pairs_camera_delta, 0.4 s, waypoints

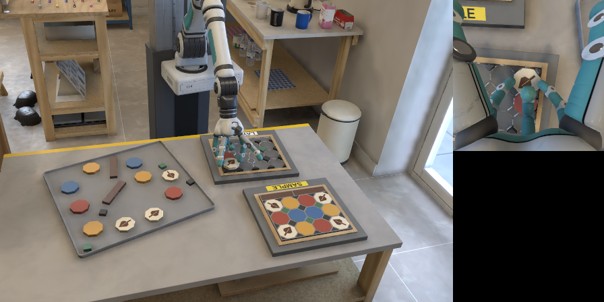R 15 29 1532, 6 98 21, -81 -8 58, 96, tips 0 -119 127, 111 -36 130, 13 26 148, 12 -17 93, -30 -14 149. Base. Camera 969, 6 -81 -58

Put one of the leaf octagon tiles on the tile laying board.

position x=-2 y=+10 z=+6 rotation rx=+0.2 ry=-2.1 rz=-1.4 grip=-14 thumb thumb_x=+0 thumb_y=+0 thumb_z=+0 index index_x=+0 index_y=+0 index_z=+0 middle middle_x=-9 middle_y=-11 middle_z=-6 ring ring_x=+0 ring_y=+0 ring_z=+0 little little_x=+11 little_y=+8 little_z=-4
